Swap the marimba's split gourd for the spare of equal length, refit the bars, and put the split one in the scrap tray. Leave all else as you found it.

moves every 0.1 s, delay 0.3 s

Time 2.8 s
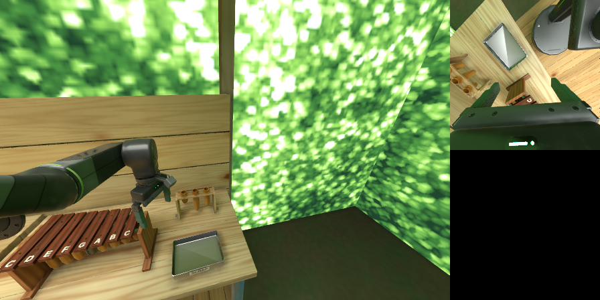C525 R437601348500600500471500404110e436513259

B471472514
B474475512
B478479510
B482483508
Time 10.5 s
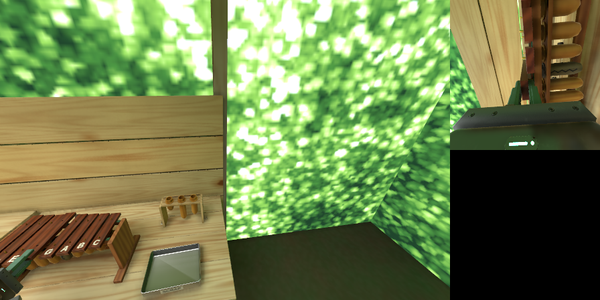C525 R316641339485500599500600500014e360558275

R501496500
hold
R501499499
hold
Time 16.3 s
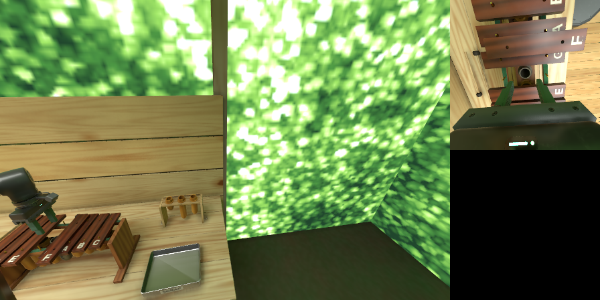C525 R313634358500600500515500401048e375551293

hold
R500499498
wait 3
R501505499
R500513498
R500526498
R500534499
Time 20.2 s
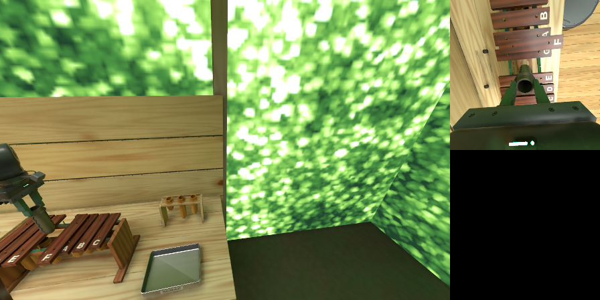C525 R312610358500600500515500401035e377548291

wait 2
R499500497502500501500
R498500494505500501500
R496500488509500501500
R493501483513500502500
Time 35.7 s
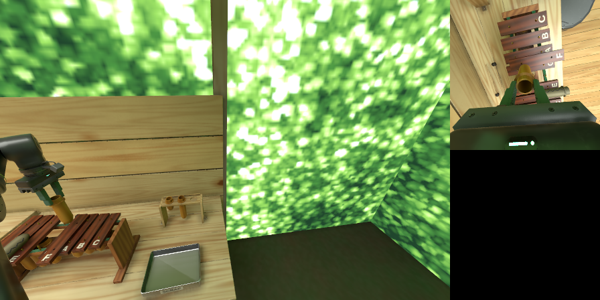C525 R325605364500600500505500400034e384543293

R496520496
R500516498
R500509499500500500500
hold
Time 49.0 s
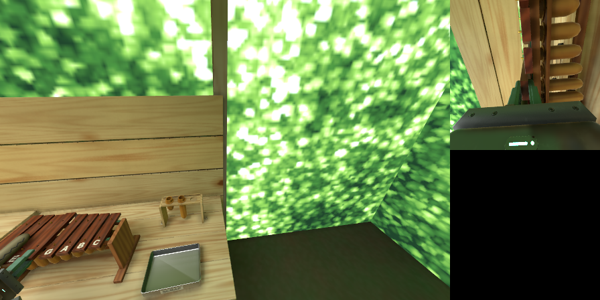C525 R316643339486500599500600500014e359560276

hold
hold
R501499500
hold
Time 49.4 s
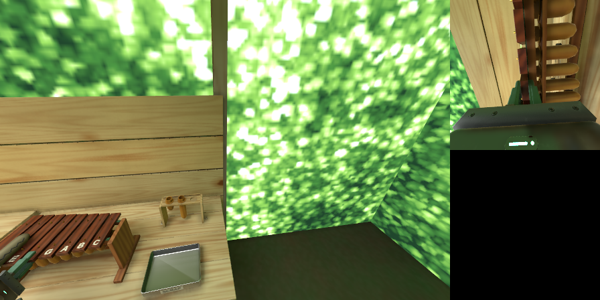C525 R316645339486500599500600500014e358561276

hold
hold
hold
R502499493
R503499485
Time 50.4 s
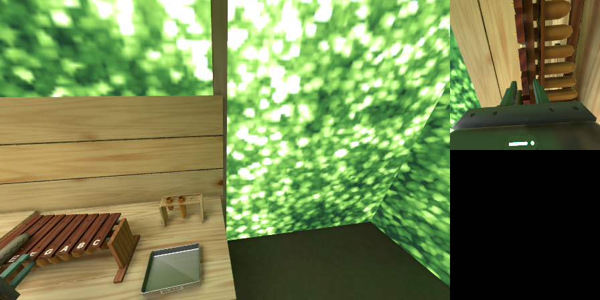C525 R317645333486500599500600500034e357560272

R504467496489510508500
R503466496488510509500
R502468496488511509528
R501476498488511509500
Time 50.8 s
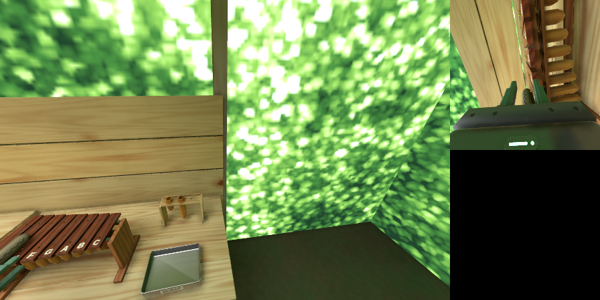C525 R318637328494509599493599491034e362551264

R498486500488511509500
R496494503489511509500
R495499504489510509500
R495501505488510509500
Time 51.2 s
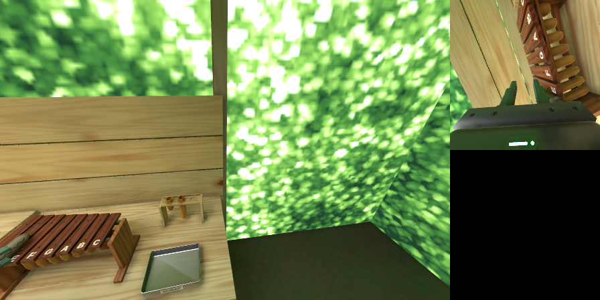C525 R318624327507527596477594475044e372540258

R494501505488511510500
R493501504488511510500
R493501503488510509500
R494501503488510509500
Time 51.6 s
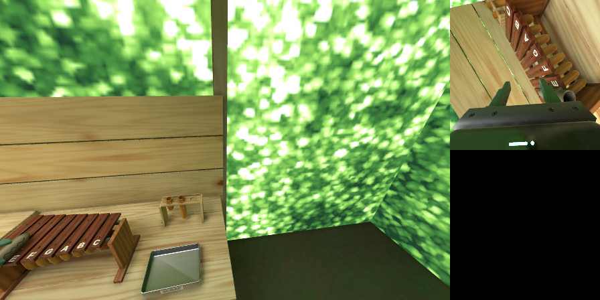C525 R316623329517546587460584464062e373539258

R493501504488511509500
R493500504488511509500
R493500503489510509500
R493500503489510509500
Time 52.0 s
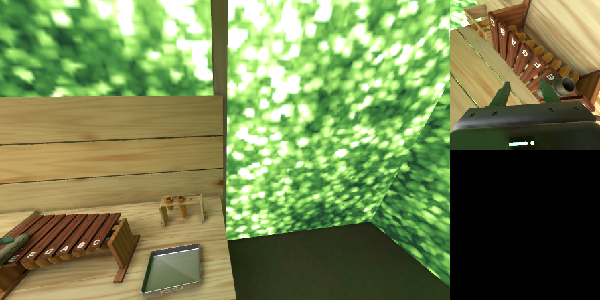C525 R313624330523564574442570458062e372539261

R492501503488511509500
R492501503488511509500
R492500503488510509500
R492499503488510509500
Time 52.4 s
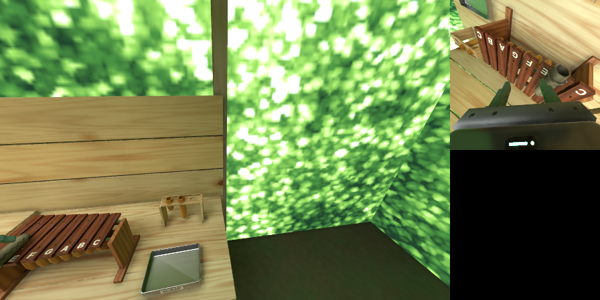C525 R309625332524578557427553457062e371541264

R492499503488511509500
R491499503488511510500
R491499503488510510500
R491499502488510509500
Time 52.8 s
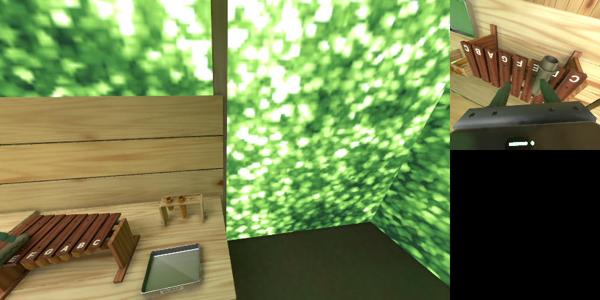C525 R305625333520590538414535462062e370544269

R491499502488511509500
R491498502489510509500
R492498503490509508500
R494499501493506505500
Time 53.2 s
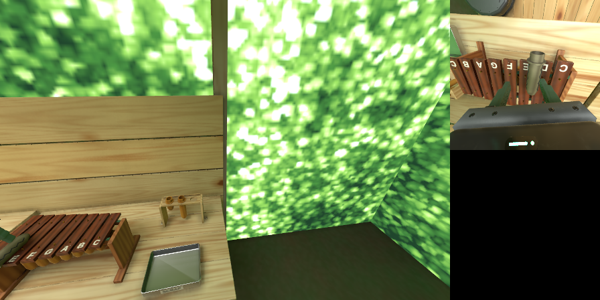C525 R300625335511598518405516472062e369547275

R497499500496504503500
R499498499498502502500
hold
hold
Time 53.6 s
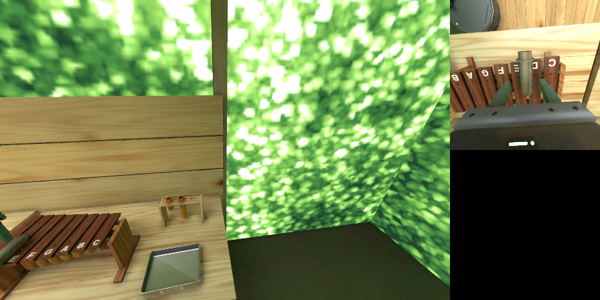C525 R297625336502600502401502484062e369549280

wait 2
R501504499
R501510499
R501520499
R502526499
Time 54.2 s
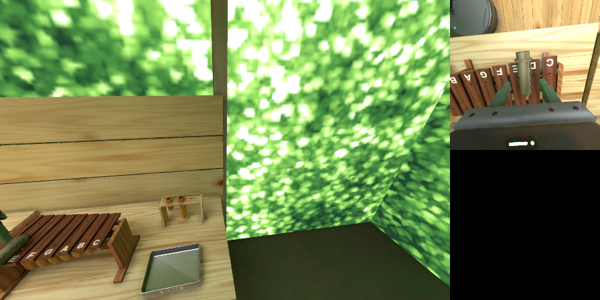C525 R296625336500600500401500485062e369549281

R502526499
R501522500
R501516500
R501510499
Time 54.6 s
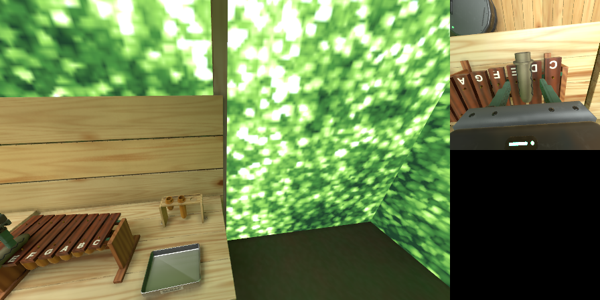C525 R296633336500600500401500485062e368551281

R501505499
hold
hold
R501499499500500500469
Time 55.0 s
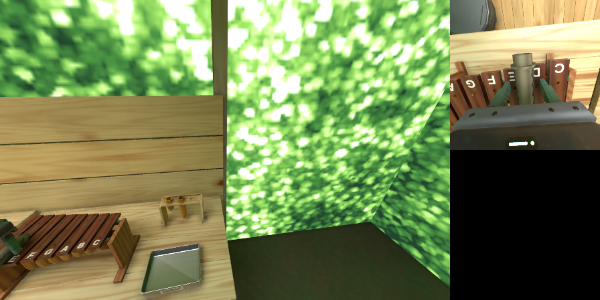C525 R297641336500600500401500485062e367553282

hold
hold
hold
hold
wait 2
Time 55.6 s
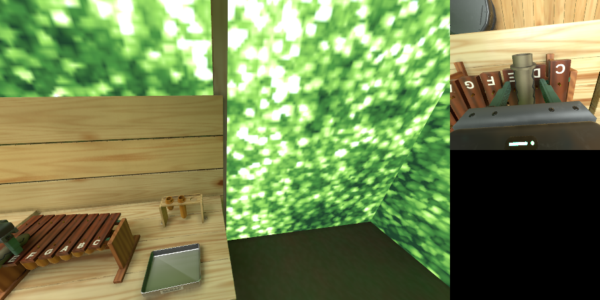C525 R297641336500600500401500485052e367553282

hold
R501492499500500500490
R501484499
R505477499500501501500
R511475500500502501500
R523482502500505500500
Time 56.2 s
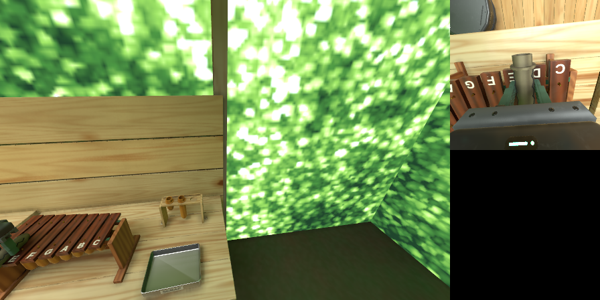C525 R297640336501600500401501485038e367553282

R535492504500508500500
R546497505500511500500
R553498505499513500500
R555498505499513500500
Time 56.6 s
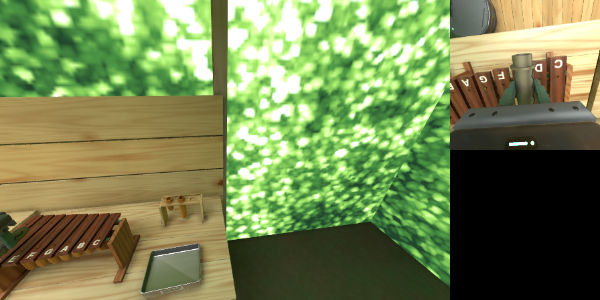C525 R302631336500600500401500489038e372547281

R555498505500513500500
R555498505500513500500
R555498505500512500500
R555498505500512499500
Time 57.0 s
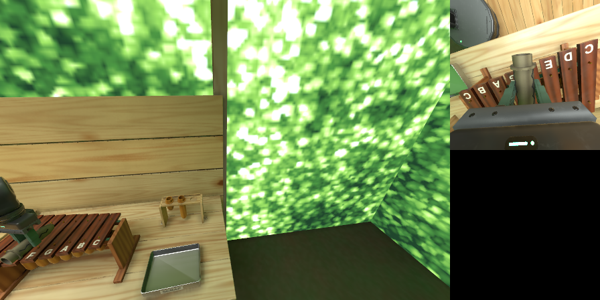C525 R323631339499600499400499508038e386536281

R555498505499513499500
R555499505499513500500
R555500505500513500500
R554503505500514500500
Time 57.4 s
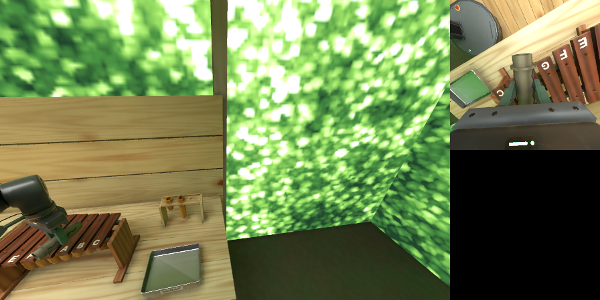C525 R347630342499600499404499527038e399527279

R553508505500515500500
R552515505500516500500
R550521505500517500500
R547526504500518500500
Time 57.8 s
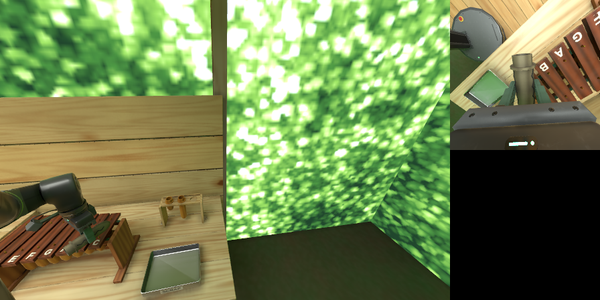C525 R371631345498600499411499546038e411522278

R544530504499518500500
R543532504499518500500
R543533504500519500500
R543532504500519500500
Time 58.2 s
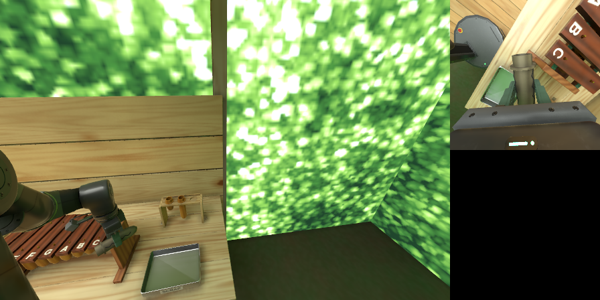C525 R393640348497600499426498567038e418522282

R543532504500518500500
R542533504500518500500
R541532504500518500500
R536527503500516499500
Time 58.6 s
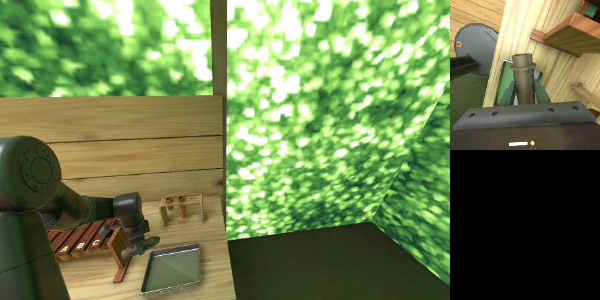C525 R412655350496600498448499586038e422525292

R530522502500513499500
R520515501500509500500
R512508500500505500500
R505503500
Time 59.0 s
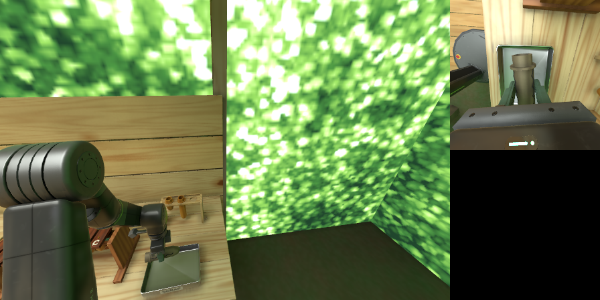C525 R429669352495600499473500596038e427531304

hold
R500499499500500500500
R500499499
hold
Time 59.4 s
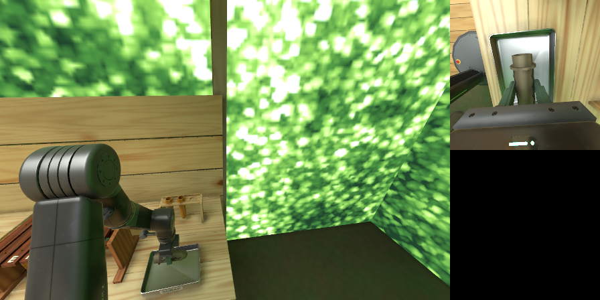C525 R435674353495600499482500598038e430534309

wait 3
R499499499
hold
R499500499
hold
hold
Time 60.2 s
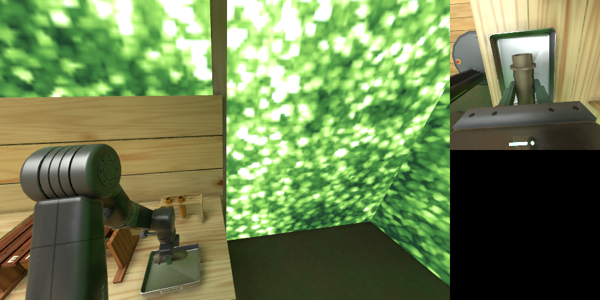C525 R435674353495600499482500598038e430534308

R500506499
R500515499
R500527500
R500535500
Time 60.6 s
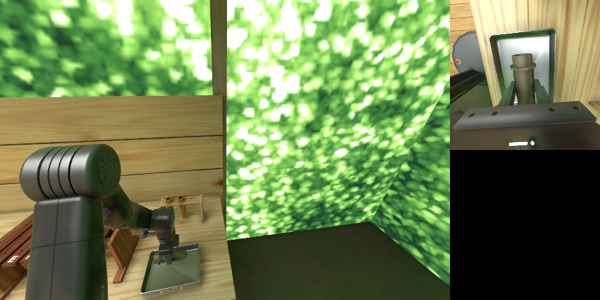C525 R435674353495600499482500598038e430534309

R500532499
R500524499
R500516499
R500511499500499500520
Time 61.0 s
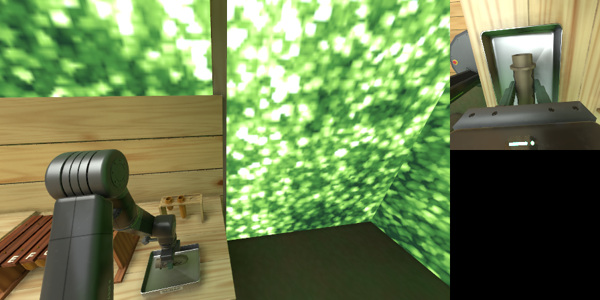C525 R435685353495600499482500598038e428541317

R500505499
hold
hold
hold
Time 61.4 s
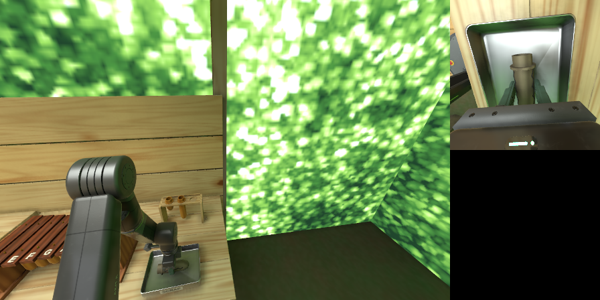C525 R435693353495600499481500598038e427548323

hold
hold
hold
R500494499
